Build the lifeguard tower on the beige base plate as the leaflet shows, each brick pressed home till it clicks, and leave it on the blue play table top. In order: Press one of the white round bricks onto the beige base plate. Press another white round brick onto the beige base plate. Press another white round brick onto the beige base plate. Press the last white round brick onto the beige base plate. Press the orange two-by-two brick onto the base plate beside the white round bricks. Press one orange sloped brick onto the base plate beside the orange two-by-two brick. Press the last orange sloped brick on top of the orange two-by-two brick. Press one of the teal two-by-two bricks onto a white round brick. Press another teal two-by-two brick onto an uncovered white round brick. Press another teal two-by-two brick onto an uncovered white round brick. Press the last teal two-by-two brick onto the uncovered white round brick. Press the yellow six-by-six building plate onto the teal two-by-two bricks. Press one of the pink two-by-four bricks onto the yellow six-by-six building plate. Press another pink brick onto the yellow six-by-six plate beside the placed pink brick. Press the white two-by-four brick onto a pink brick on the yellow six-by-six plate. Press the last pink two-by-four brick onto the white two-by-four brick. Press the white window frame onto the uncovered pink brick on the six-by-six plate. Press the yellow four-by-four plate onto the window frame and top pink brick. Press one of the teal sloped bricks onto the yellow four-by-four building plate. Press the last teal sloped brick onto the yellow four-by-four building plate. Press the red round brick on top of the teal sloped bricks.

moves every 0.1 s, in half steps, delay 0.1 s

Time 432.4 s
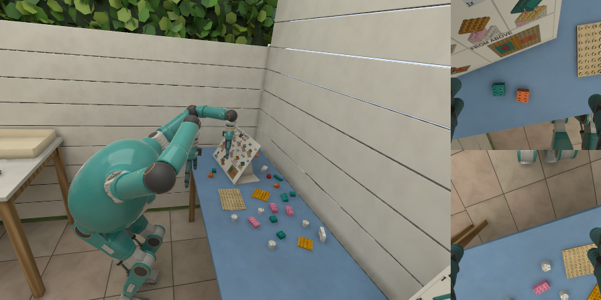C525 R471638472500600499504501600126t500425646i512574647m488574647e456598402 L517657583501600499495499400126t500575645i512426647m488426647e456612625

hold
R500496500 L500496500
R500488500e514506503 L500486500e503502503
R498476500e521504505 L500474500e505498503
R498464500e519494505 L500464500e505488503
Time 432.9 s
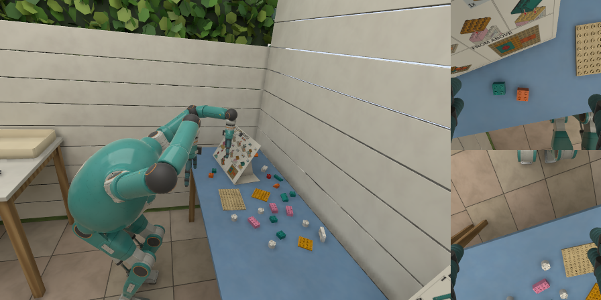C525 R471636472500600499504501600126t500425646i512574647m488574647e458599402 L517655583501600499495499400126t500575645i512426647m488426647e456612625

R498454500e517482508 L500454500500500498500e504480501
R500444502500500498500e514474509 L498444500e504474499
R500446502e508470508 L498446500e503468497
R498456500e504468507 L500454500e501466496
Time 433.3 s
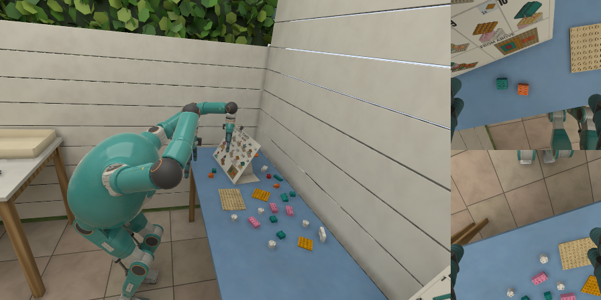C525 R470625472501600500504500600126t500425646i512574647m488574647e461595404 L516644583502600500496500400126t500575645i512426647m488426647e457608625

R498458500e501466504 L500456500e500464498
R500456500e499462504 L500454500e499460498
R500452500e497460505 L500450500500500498500e497458497
R498454500499500498500e495460505 L500452500e495458497
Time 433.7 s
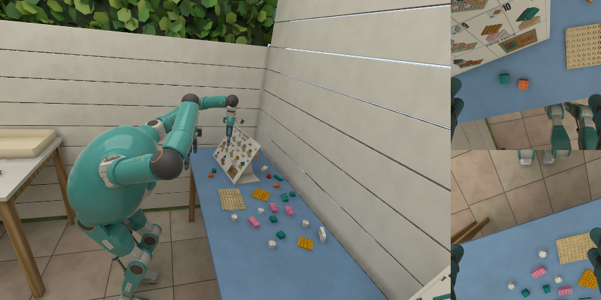C525 R470615472501600500504500600126t500425646i512574647m488574647e461588405 L516634583502600500496500400126t500575645i512426647m488426647e457600624

R498456500e493462504 L498454500e495460497
R498462500e493464503 L498462500e495464497
R498458500e491462502 L500458500e493460496
R500452502e485456503 L500452500e491452494
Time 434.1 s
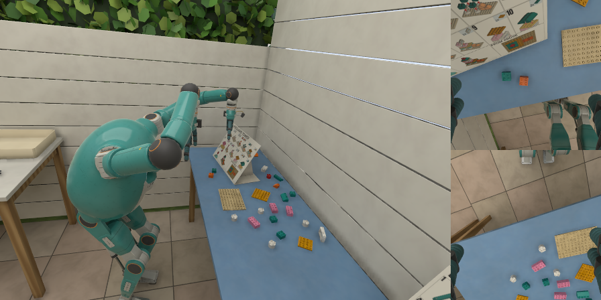C525 R470606472502600499504501600126t500425646i512574647m488574647e460580406 L516625583503600500496500400126t500575645i512426647m488426647e456592623

R500462502e485462503 L498460500e493458494
R498470500500500500500e487470501 L498468500500500500500e493468494
R500468500e485472501 L500470500e491470494
R500470500e487474503 L500470500e492470492
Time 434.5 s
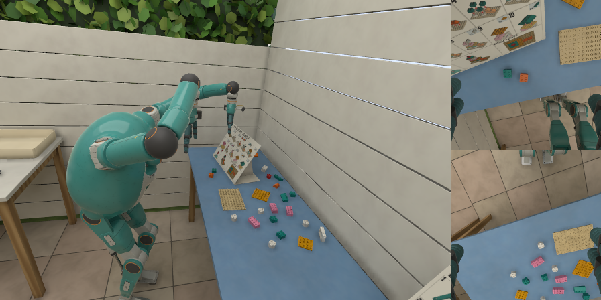C525 R469597472502600499504501600126t500425646i512574647m488574647e457572406 L516616583503600500496500400126t500575645i512426647m488426647e455583622

R500472500e485476505 L500472500e492472490
R502470500e480474506 L502472500e491470486
R504478499500500502500e478478507 L504482501500500502500e490472479
R506492499e484492507 L504498499e495484478
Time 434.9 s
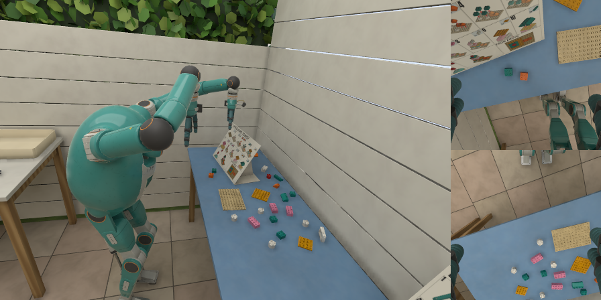C525 R470591472502600499504501600126t500425646i512574647m488574647e454566407 L516610583502600499496500400126t500575645i512426647m488426647e453576619

R508504500501500504500e495506505 L506508499501500502500e501500488
Re506512501 L504514501
L502504500
hold
